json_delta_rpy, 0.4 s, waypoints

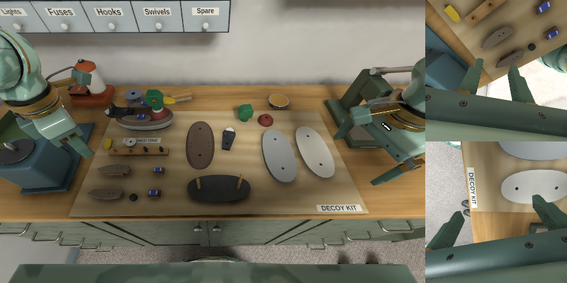R 340 -323 167, 0 0 -100, 97 26 0, 110. L 366 299 170, 0 1 -100, -71 -70 0, 41. Base. Head 0 54. Camera 130 0 510, 59 0 -81, 0 -100 0

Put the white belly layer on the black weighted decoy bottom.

{"right": {"position": {"x": 40.9, "y": -3.0, "z": -29.3}, "rotation": {"roll": 0.1, "pitch": -0.2, "yaw": -32.1}}, "left": {"position": {"x": 15.9, "y": -2.2, "z": -68.3}, "rotation": {"roll": -0.1, "pitch": 0.3, "yaw": -31.9}}, "base": {"forward": -0.1, "left": -0.2, "turn_left": 0.0}, "head": {"pan": 0.1, "tilt": 0.0}}
